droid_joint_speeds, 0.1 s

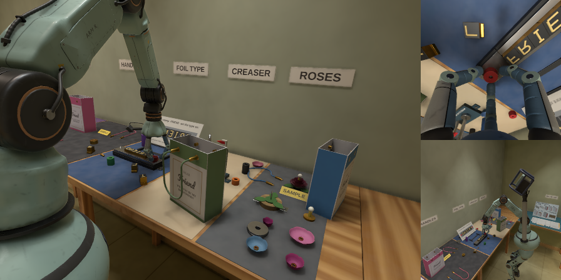R joints -22 37 103 -6 34 12, 449 186 48, 0 -1 -100, 97 24 0, 33, tips 0 -24 146, 22 13 147, -21 12 147. Torso joints 279. Base. Camera -151 -429 396, 82 49 -31, 53 -85 5

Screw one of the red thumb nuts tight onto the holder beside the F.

[-0.01, -0.03, 0.06, -0.04, -0.08, -1.84, 0.77, 0.000, 0.000, 0.000, 0.000, 0.000, 0.000, 0.000, 0.000, 0.000, 0.000, 0.000, 0.000, 0.00]
